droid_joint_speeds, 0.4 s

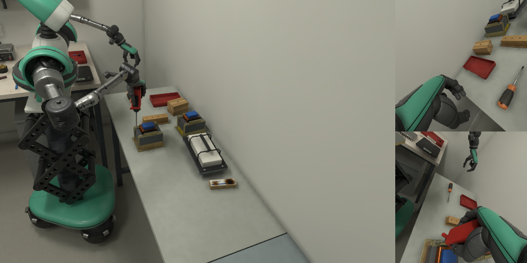R joints 65 79 -53 126 106 -66 -33, 380 -195 246, 6 -3 -100, 25 97 -1, 36, tips 15 20 124, 21 71 125, 3 71 125, -13 71 120, -27 68 109. L joints 51 99 -55 130 77 -45 22, 411 319 192, 0 0 -100, -96 30 0, 30, tips 15 -24 124, 24 -69 125, 6 -69 125, -10 -41 66, -21 -39 60. Torso joints 294. Base. Camera 282 -1471 1005, 26 76 -59, 96 -26 8

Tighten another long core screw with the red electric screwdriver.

[-0.05, 0.00, -0.03, -0.01, -0.03, 0.05, -0.03, 0.78, 0.000, 0.000, 0.000, 0.000, 0.000, 0.000, 0.000, 0.000, 0.000, 0.000, 0.000, 0.000, 0.000, 0.000, 0.000, 0.00, -0.02, 0.01, -0.01, -0.01, -0.02, 0.00, 0.69, 0.000, 0.000, 0.000, 0.000, 0.000, 0.000, 0.000, 0.000, 0.000, 0.000, 0.000, 0.000, 0.000, 0.000, 0.000, 0.000, 0.000, 0.000, 0.000]
